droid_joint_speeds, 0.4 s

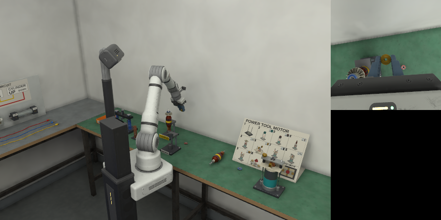R joints -33 29 97 -22 33 -137, 616 309 1044, 44 4 -90, 10 -99 0, 24. Torso joints 528. Base. Camera -795 -1213 1899, 59 71 -38, 77 -64 -3

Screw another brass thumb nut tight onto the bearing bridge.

[0.33, -0.30, 0.33, -0.01, -0.02, -0.02, 1.00, 0.000, 0.000, 0.000, 0.000]
